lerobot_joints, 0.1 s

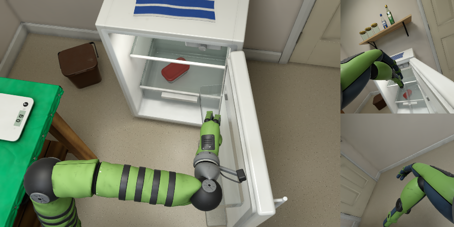R joints -35 25 -29 132 22 -40 55, 667 -157 618, 70 53 -47, 57 -82 -7, 118, tips 15 -28 141, 23 110 144, 6 110 144. L joints -25 13 10 100 89 -89 -69, 617 233 890, 44 38 -81, -40 -73 -56, 4, tips 15 -29 147, 23 -49 144, 6 -47 144. Torso joints 30. Camera 353 -36 1776, 19 39 -90, 83 -55 -7
{"right_j1.pos": -34.6, "right_j2.pos": 24.6, "right_j3.pos": -29.1, "right_j4.pos": 131.9, "right_j5.pos": 22.1, "right_j6.pos": -39.9, "right_j7.pos": 55.5, "right_grip.pos": 100, "right_thumb_x.pos": 15.1, "right_thumb_y.pos": -27.7, "right_thumb_z.pos": 140.8, "right_index_x.pos": 23.2, "right_index_y.pos": 110.2, "right_index_z.pos": 143.8, "right_middle_x.pos": 6.2, "right_middle_y.pos": 110.4, "right_middle_z.pos": 143.8, "left_j1.pos": -25.4, "left_j2.pos": 12.7, "left_j3.pos": 9.9, "left_j4.pos": 100.1, "left_j5.pos": 89.3, "left_j6.pos": -88.8, "left_j7.pos": -69.3, "left_grip.pos": 4, "left_thumb_x.pos": 15.3, "left_thumb_y.pos": -28.7, "left_thumb_z.pos": 146.6, "left_index_x.pos": 22.9, "left_index_y.pos": -48.6, "left_index_z.pos": 144.0, "left_middle_x.pos": 5.7, "left_middle_y.pos": -47.4, "left_middle_z.pos": 143.9, "t1.pos": 29.7}

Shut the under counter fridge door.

{"right_j1.pos": -34.6, "right_j2.pos": 24.5, "right_j3.pos": -29.1, "right_j4.pos": 131.9, "right_j5.pos": 22.1, "right_j6.pos": -39.9, "right_j7.pos": 55.5, "right_grip.pos": 100, "right_thumb_x.pos": 15.1, "right_thumb_y.pos": -27.7, "right_thumb_z.pos": 140.8, "right_index_x.pos": 23.2, "right_index_y.pos": 110.1, "right_index_z.pos": 143.8, "right_middle_x.pos": 6.2, "right_middle_y.pos": 110.4, "right_middle_z.pos": 143.8, "left_j1.pos": -29.1, "left_j2.pos": 21.1, "left_j3.pos": 11.7, "left_j4.pos": 87.0, "left_j5.pos": 91.0, "left_j6.pos": -93.3, "left_j7.pos": -81.3, "left_grip.pos": 0, "left_thumb_x.pos": 15.3, "left_thumb_y.pos": -32.7, "left_thumb_z.pos": 146.6, "left_index_x.pos": 22.9, "left_index_y.pos": -45.2, "left_index_z.pos": 144.0, "left_middle_x.pos": 5.7, "left_middle_y.pos": -44.0, "left_middle_z.pos": 143.9, "t1.pos": 29.7}
